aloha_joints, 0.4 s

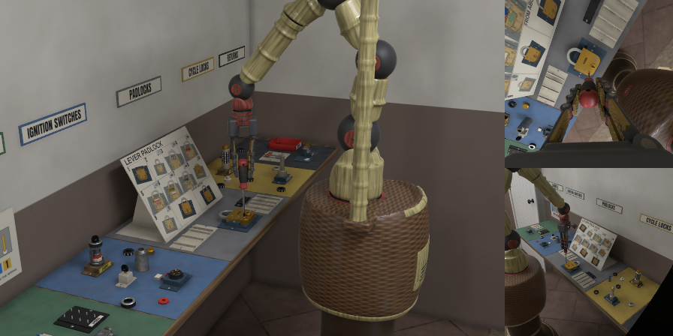R joints -1 -10 33 118 0 39 -121, 409 8 201, -1 0 -100, -85 -53 1, 31. Torso joints 258. Base. Camera -412 1736 892, 39 -86 -34, -91 -41 0
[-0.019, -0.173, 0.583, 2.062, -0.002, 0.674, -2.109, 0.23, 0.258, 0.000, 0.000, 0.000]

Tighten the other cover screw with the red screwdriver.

[-0.012, -0.167, 0.586, 2.059, 0.007, 0.670, -1.576, 0.16, 0.258, 0.000, 0.000, 0.000]
